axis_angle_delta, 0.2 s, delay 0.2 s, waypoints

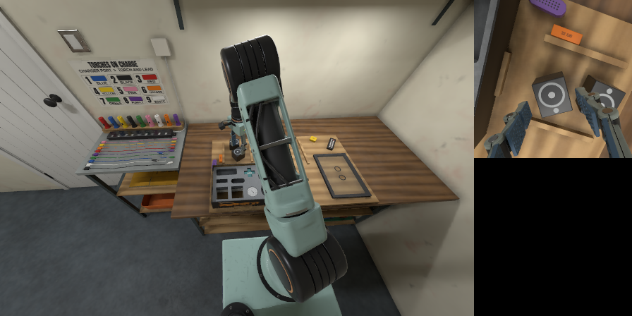R 571 82 101, 0 0 -100, 83 55 0, 68. Base. Camera -4 130 724, 62 -4 -78, -7 -100 0

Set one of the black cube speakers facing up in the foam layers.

position: -0.1 0.0 -2.4; rotation: 0.06 -0.61 0.79 0.7
base: 0.0 0.0 0.0
